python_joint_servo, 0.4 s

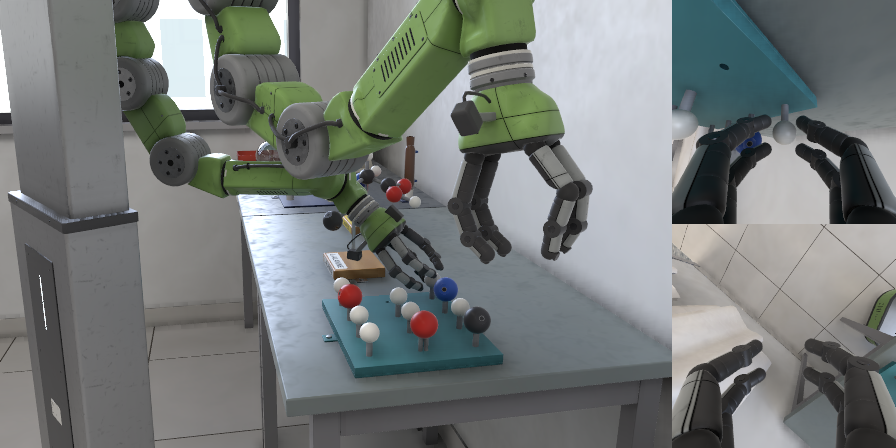R joints 92 18 41 73 72 -161 -121, 64 -728 265, -1 -24 -97, -20 95 -24, 46, tips 18 -31 147, 18 31 146, -18 30 146, -18 -30 146. L joints -54 5 14 73 26 -50 -93, 405 -310 47, 33 -69 -64, 91 42 0, 27, tips 18 21 147, 18 -22 147, -18 -22 147, -18 22 147. Torso joints 761. Base. Camera -464 -1068 444, 63 73 -26, 76 -65 0
right.servo_j([1.602, 0.318, 0.711, 1.270, 1.254, -2.818, -2.115])
right.gripper.move(0.046)
right.move_thumb(0.018, -0.031, 0.147)
right.move_index(0.018, 0.031, 0.146)
right.move_middle(-0.018, 0.030, 0.146)
right.move_ring(-0.018, -0.030, 0.146)
left.servo_j([-0.939, 0.090, 0.244, 1.267, 0.448, -0.870, -1.631])
left.gripper.move(0.027)
left.move_thumb(0.018, 0.021, 0.147)
left.move_index(0.018, -0.022, 0.147)
left.move_middle(-0.018, -0.022, 0.147)
left.move_ring(-0.018, 0.022, 0.147)
torso.move(0.761)
base.move(0.000, 0.000, 0.000)

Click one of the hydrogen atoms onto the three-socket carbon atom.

right.servo_j([1.602, 0.316, 0.714, 1.270, 1.255, -2.819, -2.114])
right.move_index(0.018, 0.032, 0.147)
right.move_middle(-0.018, 0.031, 0.146)
right.move_ring(-0.018, -0.031, 0.146)
left.servo_j([-0.943, 0.119, 0.229, 1.233, 0.442, -0.843, -1.641])
left.gripper.move(0.010)
left.move_thumb(0.018, 0.010, 0.147)
left.move_index(0.018, -0.014, 0.147)
left.move_middle(-0.018, -0.014, 0.147)
left.move_ring(-0.018, 0.014, 0.147)
